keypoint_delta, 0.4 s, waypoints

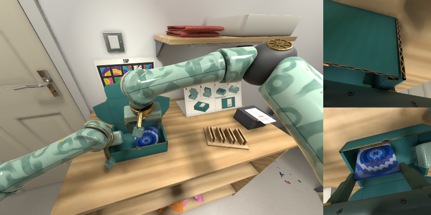R -65 314 295, -5 97 25, -97 1 -23, 95. L -218 424 310, -12 85 52, -97 0 -23, 9. Base. Head -15 36. Camera 446, 0 59 81, 100 0 0

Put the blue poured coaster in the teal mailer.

R495520525496500499504500501 L500505498503498506495498504 B500500500
